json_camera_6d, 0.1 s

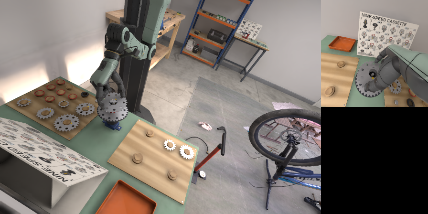R -203 -31 628, 10 81 58, -62 51 -60, 58, tips 20 3 149, 20 108 150, 8 54 76, -13 52 67. Base. Camera 637, 26 -68 -68
{"arm": {"position": [-0.203, -0.031, 0.628], "rotation": [0.782, 0.300, -0.546, -0.615, 0.509, -0.602], "gripper": 0.058, "thumb": [0.020, 0.003, 0.149], "index": [0.020, 0.108, 0.150], "middle": [0.008, 0.054, 0.076], "ring": [-0.013, 0.052, 0.067]}, "base": [0.000, 0.000, 0.000]}

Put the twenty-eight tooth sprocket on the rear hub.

{"arm": {"position": [-0.205, -0.025, 0.634], "rotation": [0.782, 0.303, -0.544, -0.616, 0.504, -0.605], "gripper": 0.043, "thumb": [0.020, 0.017, 0.149], "index": [0.020, 0.094, 0.150], "middle": [0.008, 0.053, 0.077], "ring": [-0.013, 0.052, 0.067]}, "base": [0.000, 0.000, 0.000]}
